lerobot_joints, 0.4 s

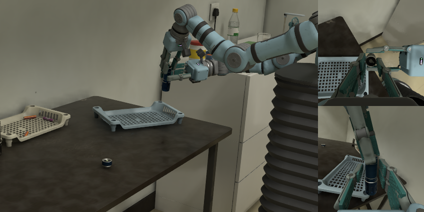R joints 47 -12 35 81 -48 69, 616 90 877, 52 85 -10, 84 -48 26, 39. L joints 57 -4 66 16 -98 -21, 608 105 914, 40 -33 -86, -51 -85 9, 27. Torso joints 268. Camera -329 1736 1314, 49 -82 -28, -85 -52 6
{"right_j1.pos": 46.7, "right_j2.pos": -12.2, "right_j3.pos": 34.5, "right_j4.pos": 81.5, "right_j5.pos": -48.1, "right_j6.pos": 68.8, "right_grip.pos": 32, "left_j1.pos": 57.4, "left_j2.pos": -4.4, "left_j3.pos": 66.3, "left_j4.pos": 15.5, "left_j5.pos": -97.6, "left_j6.pos": -20.8, "left_grip.pos": 22, "t1.pos": 268.0}

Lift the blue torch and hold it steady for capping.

{"right_j1.pos": 47.1, "right_j2.pos": -12.1, "right_j3.pos": 33.6, "right_j4.pos": 82.3, "right_j5.pos": -48.0, "right_j6.pos": 67.9, "right_grip.pos": 11, "left_j1.pos": 57.4, "left_j2.pos": -4.4, "left_j3.pos": 66.5, "left_j4.pos": 15.6, "left_j5.pos": -97.6, "left_j6.pos": -20.8, "left_grip.pos": 15, "t1.pos": 268.0}
